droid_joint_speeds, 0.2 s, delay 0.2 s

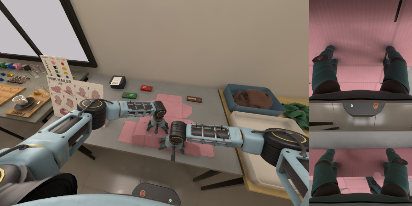R joints 66 26 -102 107 58 -75 -3, 359 -40 857, 6 1 -100, -1 100 1, 112, tips 19 -66 131, 19 66 131, -19 67 131, -19 -67 131. L joints 66 16 -99 70 72 -68 -30, 481 59 814, 0 0 -100, -1 100 0, 112, tips 18 66 131, 19 -67 131, -19 -66 131, -19 67 131. Torso joints 786. Base. Camera 128 15 1484, 65 12 -75, 19 -98 0

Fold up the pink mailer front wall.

[0.02, 0.60, -0.28, 0.55, -0.22, 0.14, 0.06, 0.00, 0.000, 0.000, 0.000, 0.000, 0.000, 0.000, 0.000, 0.000, 0.000, 0.000, -0.007, 0.003, 0.01, 0.01, 0.00, 0.02, 0.00, -0.01, 0.01, 0.09, 0.000, 0.000, 0.000, 0.000, 0.000, 0.000, 0.000, 0.000, 0.000, 0.000, 0.000, 0.000, -0.005, 0.000, 0.000, 0.00]
